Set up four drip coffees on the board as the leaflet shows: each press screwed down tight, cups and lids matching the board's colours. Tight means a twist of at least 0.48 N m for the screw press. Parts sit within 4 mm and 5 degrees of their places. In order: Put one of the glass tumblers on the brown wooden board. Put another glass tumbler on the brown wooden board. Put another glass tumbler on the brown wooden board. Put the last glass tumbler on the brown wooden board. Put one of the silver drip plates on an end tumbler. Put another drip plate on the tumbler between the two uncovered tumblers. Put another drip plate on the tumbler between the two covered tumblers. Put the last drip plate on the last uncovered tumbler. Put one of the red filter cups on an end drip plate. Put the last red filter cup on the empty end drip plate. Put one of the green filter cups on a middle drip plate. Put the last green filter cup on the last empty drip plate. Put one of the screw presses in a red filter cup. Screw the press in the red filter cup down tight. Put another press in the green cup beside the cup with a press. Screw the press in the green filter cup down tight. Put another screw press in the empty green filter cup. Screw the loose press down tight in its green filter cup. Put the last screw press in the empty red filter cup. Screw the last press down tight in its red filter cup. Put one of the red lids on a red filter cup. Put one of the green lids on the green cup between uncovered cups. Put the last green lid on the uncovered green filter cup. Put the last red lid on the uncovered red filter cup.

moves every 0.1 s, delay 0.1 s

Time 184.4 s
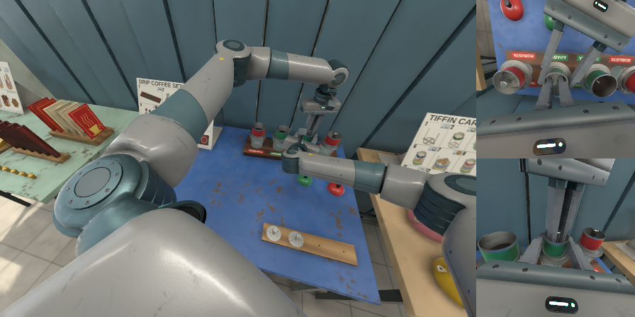C549 R581619392551525583585500448057e603570281 L579621389500600500400500509015e495541376 E544549

L499498499500573500500
L500498499500570500500e502503499
L500498499500551500500
L500498499500529500500
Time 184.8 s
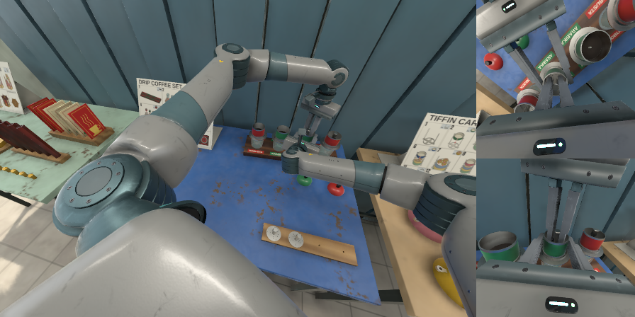C549 R581619392551525583585500448057e603570281 L579621389500600500440500580015e495543376 E544549

hold
hold
hold
hold
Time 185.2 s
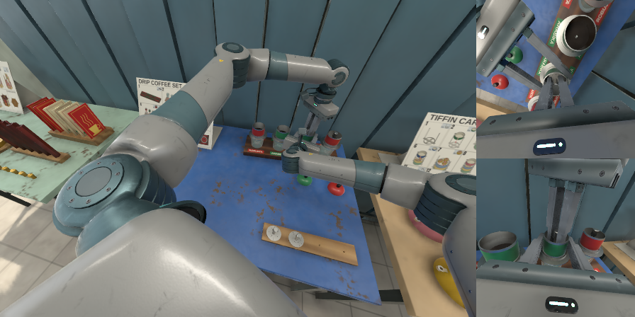C549 R581619392551525583585500448057e603569281 L579620389500600500463500593015e495543376 E544549

L500498499500499500510
L500498499500499500505
hold
R500498499 L500499498
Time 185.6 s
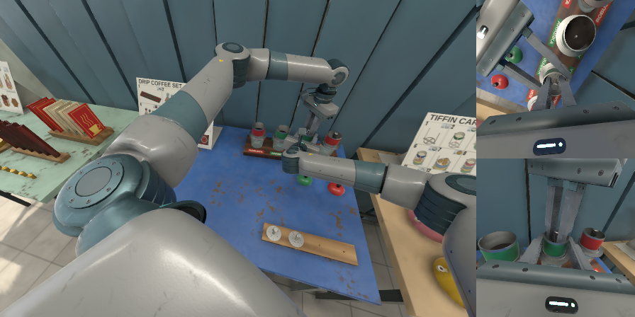C549 R581619392551524583585500448057e603569281 L579620389500600500462500593020e495543376 E544549

L500499498500490500500
L500498498500468500500
L500497498500446500500e503498499
L500496498500433500500
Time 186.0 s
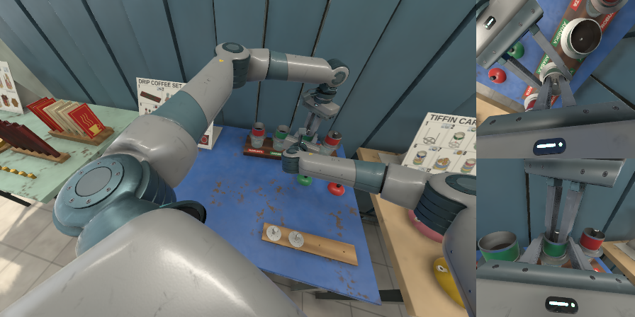C549 R581619392551525583585500448057e603569281 L579620389500600499438500578020e495543376 E544549

L500497498501429500500e503494498
L500498498501428500500
L499499499501428500500
L500498499500427500500e504496498
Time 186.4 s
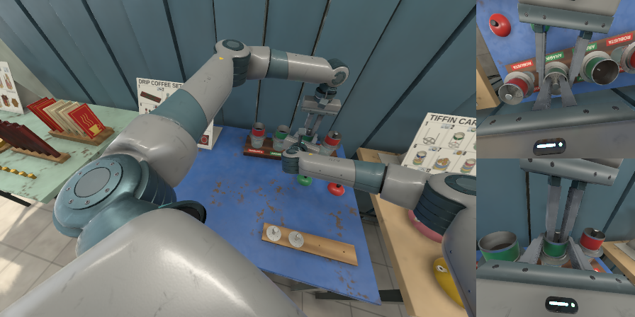C549 R581619392551525583585500448057e603569281 L579620389500600500402500518020e495541376 E544549

L499499499500427500500
L500499499500427500500
L500499498500428500500e505496498
L500499498500428500500
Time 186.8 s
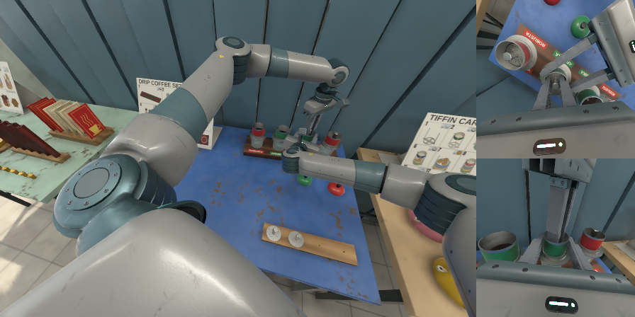C549 R581619392551525583585500448057e603569281 L579620389500600500421500439020e495539375 E544549

L500498498500428500500
L500498498500428500500e505497498
L500499498500428500500
L500499499500428500500e505494497
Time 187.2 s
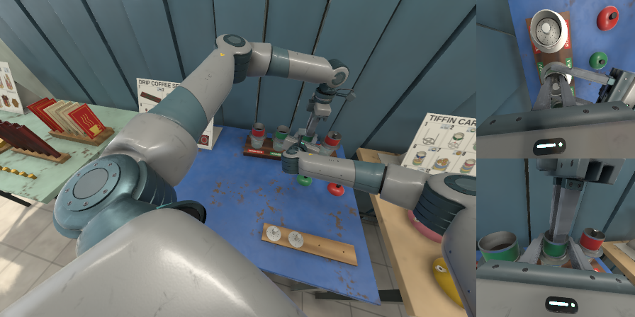C549 R581619392551525583585500448057e603570281 L579620389500600500492500400020e496538375 E544549

L499499498500427500500
L500498499500427500500e505491496
L500498498500427500500
L500498499500428500500
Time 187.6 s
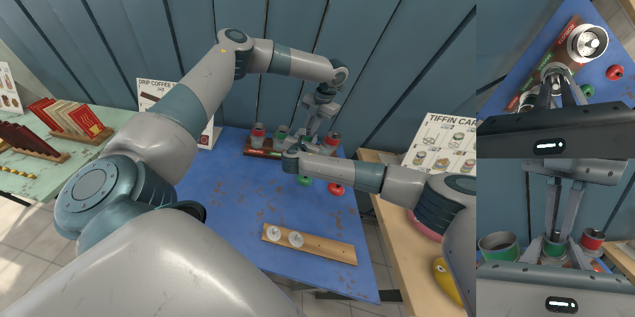C549 R581619392551525583585500448057e603570281 L579620389500600500569500428020e496535374 E544549

L499498498500428500500e505494497
L499499499500427500500
L500499498500426500500
L500499498500425500500e506493496
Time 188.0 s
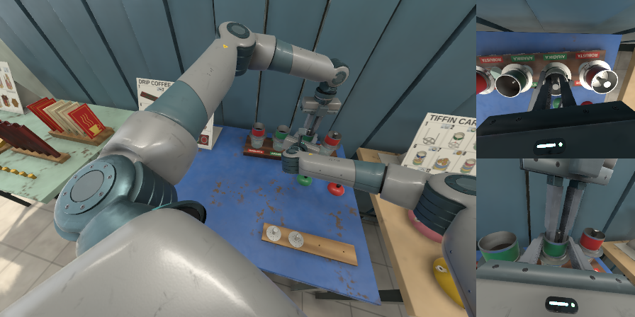C549 R581619392551525583585500448057e603570281 L579620389500600500600500503020e497532373 E544549

L500499498500425500500
L500500499500424500500
L500501498500424500500e508492495
L500500499500435500500
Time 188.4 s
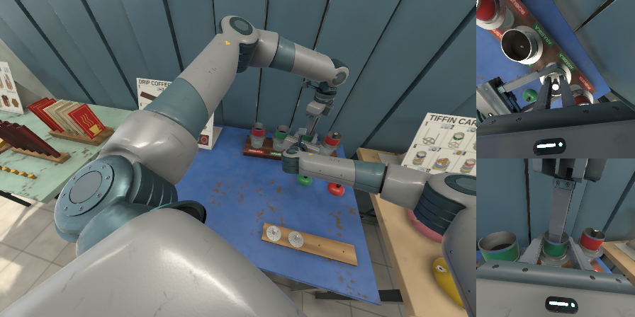C549 R581619392551525583585500448057e603570281 L579620389500600500562501578020e498529373 E544549

L500499499501458500500
L499499498501480500480
hold
hold
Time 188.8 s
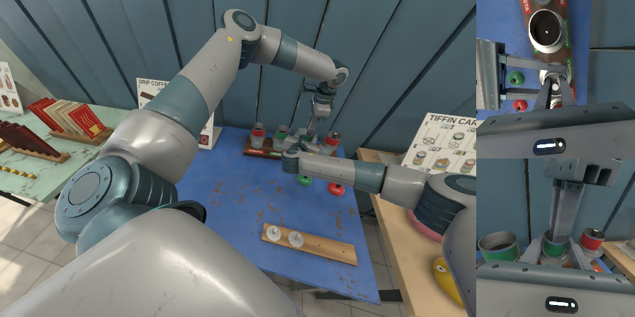C549 R581619392551525583585500448057e603570281 L579621389500600500519500598015e499527371 E544549

L500499499
L500499499500511500500
L500499499500534500500
L500499499500555500500e496521506
L499499499500568500500
